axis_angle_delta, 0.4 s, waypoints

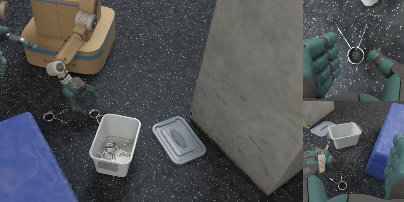R 660 5 456, 37 83 -41, 92 -39 5, 156, tips 0 -96 181, 43 93 184, 14 93 184, -14 93 184, -43 93 184. L 566 284 103, 6 61 -79, 79 -52 -34, 65, tips 0 47 180, 43 -44 183, 14 -44 183, -14 -44 183, -43 -44 183. Camera 1731 715 1454, -68 -6 -73, -16 98 8

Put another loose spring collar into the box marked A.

right position: 0.0 0.0 0.0; rotation: -0.13 -0.99 0.02 0.1
left position: -0.4 2.4 -5.9; rotation: 0.05 0.09 -0.99 0.5; gripper: 6.6; thumb: 0.0 -0.1 0.0; index: 0.0 0.1 0.0; middle: 0.0 0.1 0.0; ring: 0.0 0.1 0.0; little: 0.0 0.1 0.0
